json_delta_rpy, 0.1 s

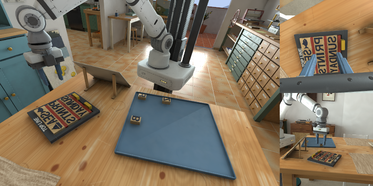R 675 -168 151, -1 0 -100, -100 4 1, 48. Base. Camera 865 386 460, -68 -43 -59, -58 81 8

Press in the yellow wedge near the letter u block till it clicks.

{"arm": {"position": {"x": 4.2, "y": -0.7, "z": 4.1}, "rotation": {"roll": -0.2, "pitch": 0.0, "yaw": 0.0}, "grip": 0.76}}
